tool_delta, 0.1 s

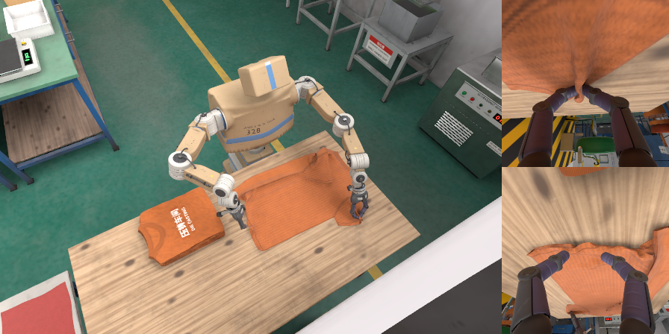R -22 1303 571, 26 97 4, -19 1 98, 49, tips 0 -33 146, 0 33 146. L 555 1362 619, 21 86 -47, 91 0 41, 1, tips 0 1 144, 0 -16 145. Base. Camera 2178, 1 83 55, 100 -1 0

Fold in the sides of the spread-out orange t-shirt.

R489489493503499511501t500500500i500500500 L500500500500500500499t500471479i500543472 B500500500
